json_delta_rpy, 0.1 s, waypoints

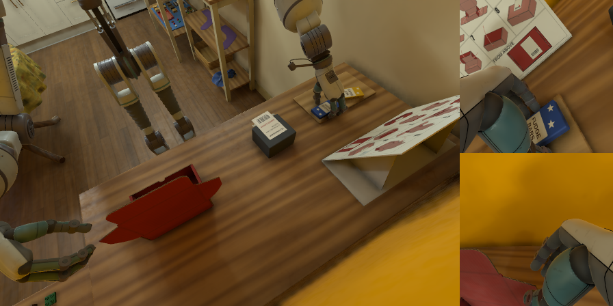R 689 -268 218, 3 71 -70, 100 -6 -1, 34, tips 21 31 153, 30 85 154, 5 85 155. L 601 601 31, 0 16 -99, -100 1 0, 62, tips 21 -16 153, 30 -99 155, 5 -98 155. Base. Camera 952 35 688, -49 18 -85, 50 86 -11

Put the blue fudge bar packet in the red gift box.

{"right": {"position": {"x": -0.4, "y": -0.3, "z": -0.3}, "rotation": {"roll": 0.0, "pitch": 0.2, "yaw": 0.1}, "grip": 0.29, "thumb": {"thumb_x": 0.2, "thumb_y": 0.0, "thumb_z": 0.0}}, "left": {"position": {"x": 0.2, "y": 0.2, "z": -0.3}, "rotation": {"roll": 0.0, "pitch": -0.1, "yaw": 0.0}, "grip": 0.45, "thumb": {"thumb_x": 0.0, "thumb_y": -5.1, "thumb_z": 0.0}, "index": {"index_x": 0.0, "index_y": 1.0, "index_z": 0.0}, "middle": {"middle_x": 0.0, "middle_y": 8.2, "middle_z": 0.0}}, "base": {"forward": 0.0, "left": 0.1, "turn_left": 0.0}}
